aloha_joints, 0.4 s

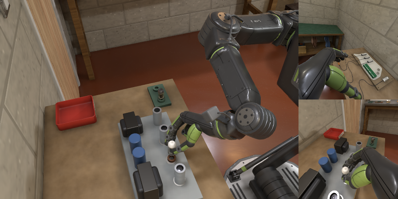R joints 107 -8 -100 77 -112 113 -4, 538 41 116, 63 5 -77, 7 -100 0, 13, tips 14 31 124, 24 58 126, 6 59 125, -10 40 59, -21 40 54. L joints 152 73 -97 137 75 -115 139, 363 350 312, 76 -9 -64, -18 -98 -7, 96, tips 15 12 123, 21 -106 124, 4 -106 125, -13 -107 122, -28 -104 102. Torso joints 306. Base. Camera 680 430 686, -16 -70 -70, -96 28 -6
[2.656, 1.280, -1.689, 2.383, 1.305, -2.011, 2.421, 1.00, 0.015, 0.012, 0.123, 0.021, -0.106, 0.124, 0.004, -0.106, 0.125, -0.013, -0.107, 0.122, -0.028, -0.104, 0.102, 1.875, -0.146, -1.752, 1.344, -1.960, 1.971, -0.072, 0.14, 0.014, 0.031, 0.124, 0.024, 0.058, 0.126, 0.006, 0.059, 0.125, -0.010, 0.040, 0.059, -0.021, 0.040, 0.054, 0.306, 0.000, 0.000, 0.000]

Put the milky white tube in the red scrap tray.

[2.654, 1.276, -1.690, 2.382, 1.305, -2.010, 2.423, 1.00, 0.015, 0.012, 0.123, 0.021, -0.106, 0.124, 0.004, -0.106, 0.125, -0.013, -0.107, 0.122, -0.028, -0.104, 0.102, 1.978, -0.067, -1.717, 1.306, -1.942, 1.960, -0.230, 0.00, 0.017, 0.055, 0.116, 0.021, 0.045, 0.121, 0.005, 0.048, 0.120, -0.010, 0.042, 0.056, -0.022, 0.042, 0.051, 0.306, 0.000, 0.000, 0.000]
